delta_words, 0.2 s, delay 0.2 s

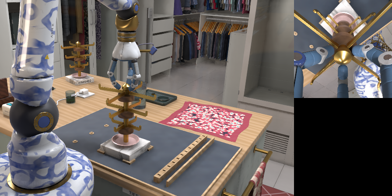R -61 312 1002, -1 100 1, -28 1 -96, 34, tips 0 -25 146, 22 13 147, -22 13 147. Base. Camera 572, 1 34 94, 100 -3 0

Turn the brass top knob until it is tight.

R right 0 tipaway 1 ccw 41 open 2t500499500i501500500m499501500 B500500500
